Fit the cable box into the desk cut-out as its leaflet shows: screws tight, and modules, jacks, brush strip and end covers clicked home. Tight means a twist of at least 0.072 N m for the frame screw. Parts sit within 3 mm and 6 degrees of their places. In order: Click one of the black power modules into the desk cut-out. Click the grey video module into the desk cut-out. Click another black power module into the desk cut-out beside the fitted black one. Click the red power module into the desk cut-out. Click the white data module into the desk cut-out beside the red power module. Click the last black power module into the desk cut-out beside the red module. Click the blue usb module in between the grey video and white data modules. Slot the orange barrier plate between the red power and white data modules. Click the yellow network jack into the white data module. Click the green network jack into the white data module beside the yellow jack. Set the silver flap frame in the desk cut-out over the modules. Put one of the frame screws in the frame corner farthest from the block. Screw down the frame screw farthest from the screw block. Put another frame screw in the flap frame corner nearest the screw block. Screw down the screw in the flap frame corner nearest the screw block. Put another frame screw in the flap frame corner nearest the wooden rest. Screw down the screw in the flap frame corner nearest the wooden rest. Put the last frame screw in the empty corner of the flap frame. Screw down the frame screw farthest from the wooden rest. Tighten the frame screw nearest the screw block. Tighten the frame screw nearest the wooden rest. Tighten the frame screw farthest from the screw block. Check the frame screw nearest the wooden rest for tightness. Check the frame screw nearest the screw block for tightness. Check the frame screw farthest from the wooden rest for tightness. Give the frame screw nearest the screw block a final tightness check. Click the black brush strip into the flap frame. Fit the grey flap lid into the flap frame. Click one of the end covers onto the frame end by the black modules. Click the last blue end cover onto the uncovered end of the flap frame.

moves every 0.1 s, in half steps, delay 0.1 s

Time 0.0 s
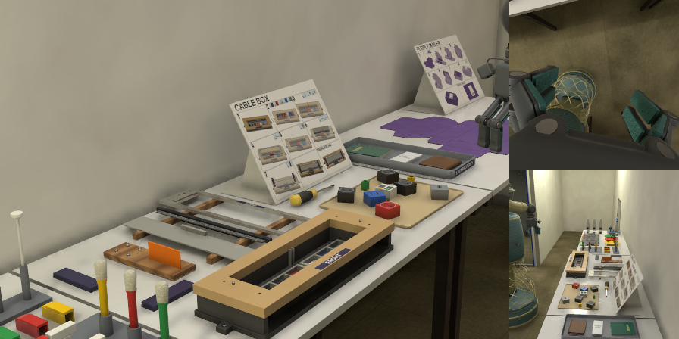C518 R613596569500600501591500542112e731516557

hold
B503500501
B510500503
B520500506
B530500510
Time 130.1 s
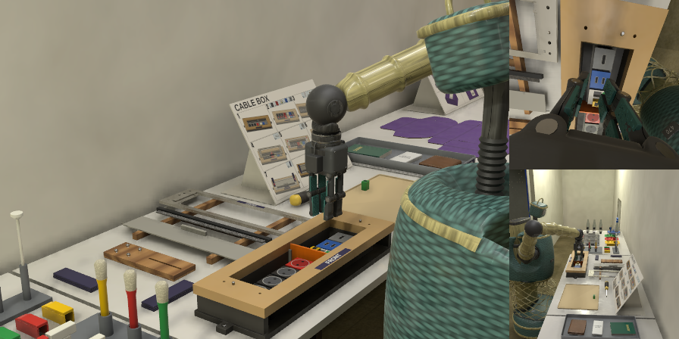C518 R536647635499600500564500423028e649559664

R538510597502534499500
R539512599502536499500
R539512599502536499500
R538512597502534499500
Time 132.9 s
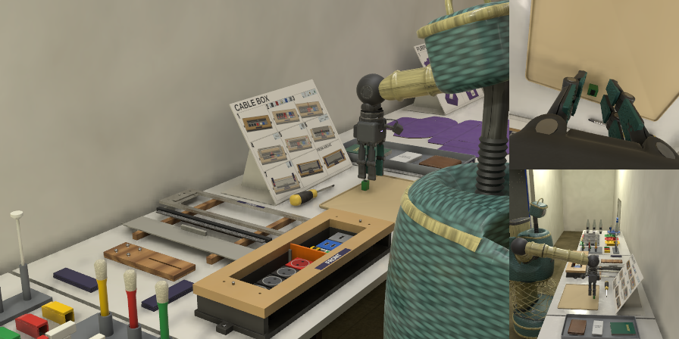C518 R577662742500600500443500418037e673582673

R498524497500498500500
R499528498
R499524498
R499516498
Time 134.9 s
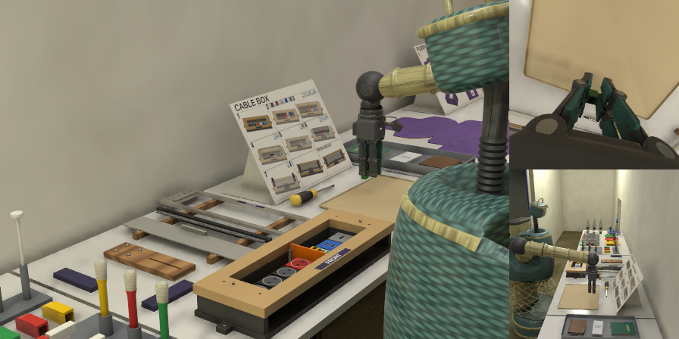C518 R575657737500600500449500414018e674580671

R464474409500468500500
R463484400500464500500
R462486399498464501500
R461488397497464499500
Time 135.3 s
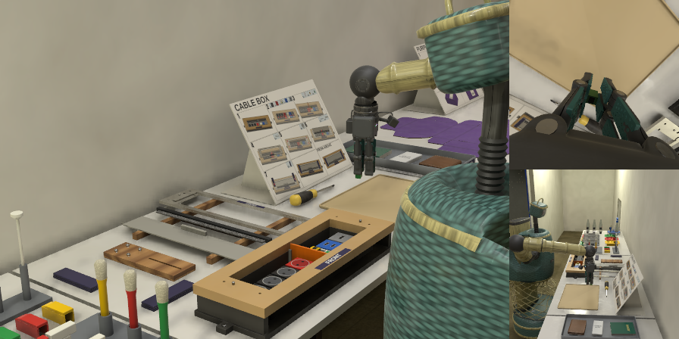C518 R568653719500600501470501405018e676577669

R461488397497464499500
R460488395498462501500
R460490395498462501500
R459490398497464499500
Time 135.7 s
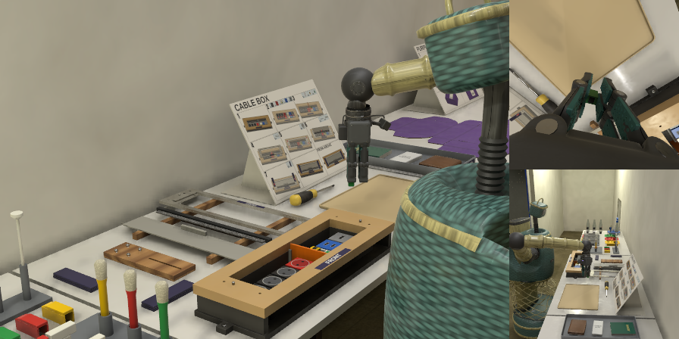C518 R559650693500600501501501400018e675573667

R459488398497464499500
R461488397498462501500
R461488397498462501500
R459488398498464501500
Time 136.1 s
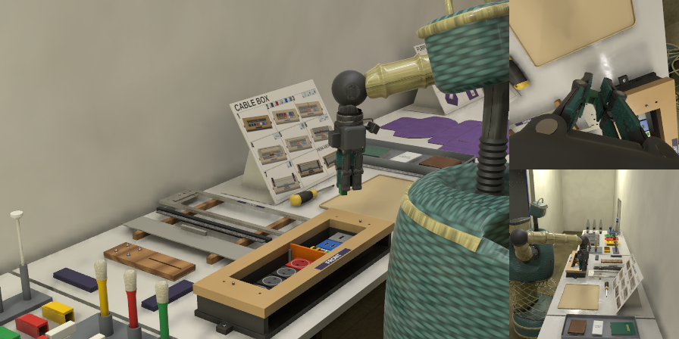C518 R551647671500600501529501404018e669568665

R459488398498464501500
R461488397497464499500
R459490398497462499500
R459490398498462501500
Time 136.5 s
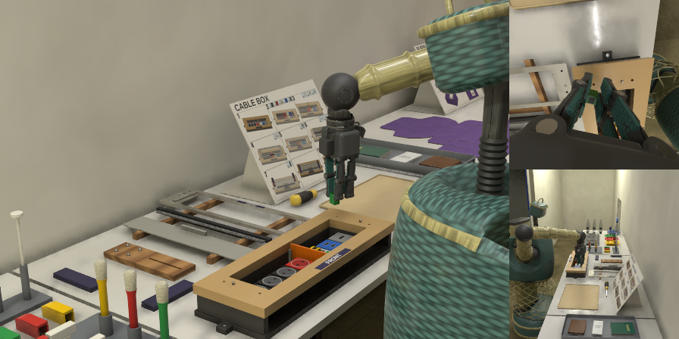C518 R542645648500600501555501416018e658561664

R459490398498464501500
R464496409498468501500
R469508420497472499500
R476524439497478499500
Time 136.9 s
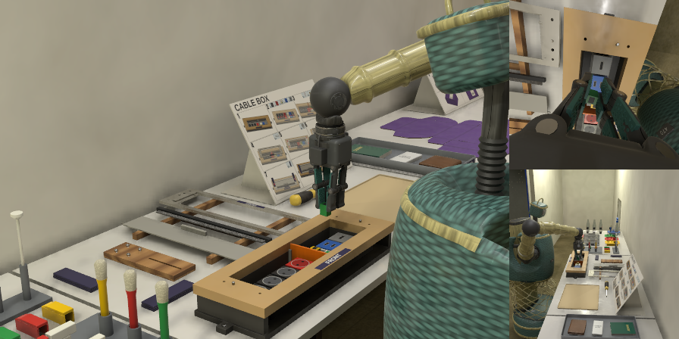C518 R535644628500600501574501432018e646556662

R481540455498484501500
R487550472498490501500
R493550485498494501500
R497540492
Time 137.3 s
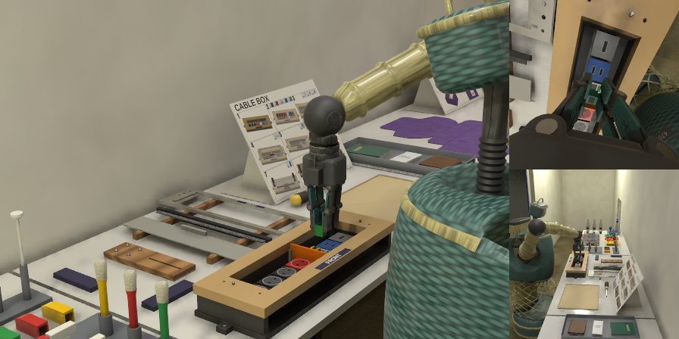C518 R532653621500600500579500439018e639556663

R499526498
R500512500
hold
hold
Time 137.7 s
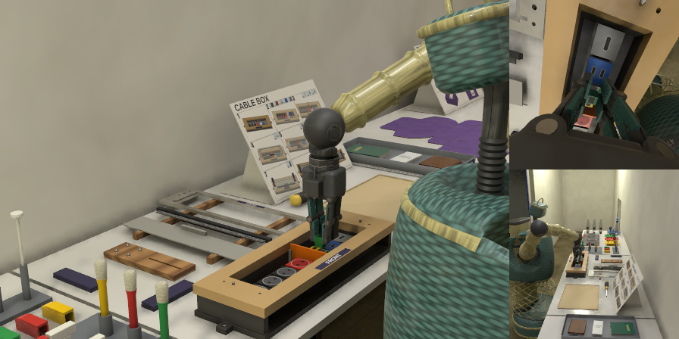C518 R532658621500600500579500439018e636558665

hold
hold
hold
hold
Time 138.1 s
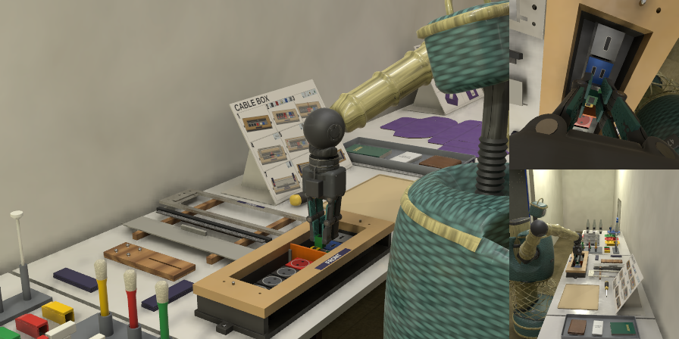C518 R532658621500600500579500439018e636558665

R500506500
R500512500
R499512498
R499512498
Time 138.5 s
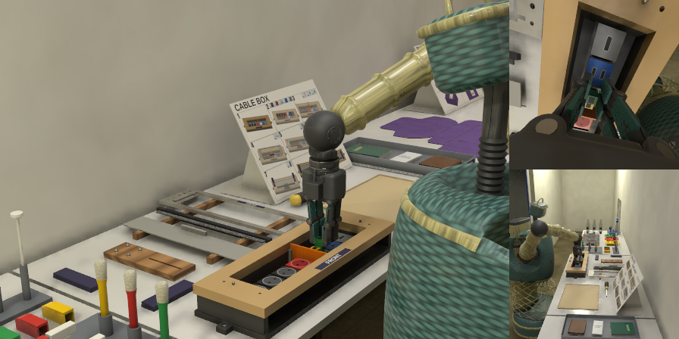C518 R532660621500600500579500439018e635559666

R500512500
R500514500
R499516498
R499516498
